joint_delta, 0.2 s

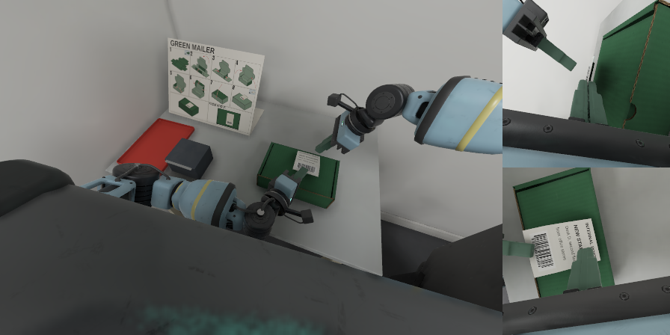R joints 116 29 -111 83 114 -52 -40, 564 -84 141, 4 42 -91, 100 -10 0, 0. L joints 68 22 -93 113 -36 -68 2, 476 -45 119, 90 -42 -14, -14 2 -99, 0. Torso joints 458. Base. Head 16 55. Camera 152 20 563, 55 16 -82, 28 -96 0

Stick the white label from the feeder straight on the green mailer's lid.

R481478500485489514504501 L477495491468465518524499 B500500500
